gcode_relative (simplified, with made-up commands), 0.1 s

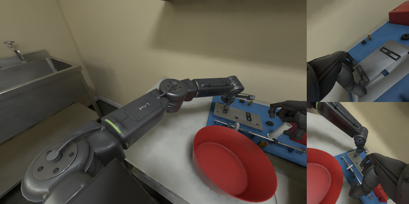R 502 -100 220, 0 0 -100, 87 50 0, 31, tips 13 9 91, 13 70 91, 6 37 63, -8 34 55, -18 32 50. L 735 15 63, 2 -19 -98, -99 -10 0, 31, tips 13 -9 91, 13 -70 91, 5 -36 63, -8 -33 56, -18 -33 50. Base. Head 41 40. Camera 119 54 479, 58 49 -65, 65 -76 0

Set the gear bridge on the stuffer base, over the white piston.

T2 G91 G1 X-0.2 Y1.4 Z-9.6 A0.0 B0.0 C0.0 S31.5
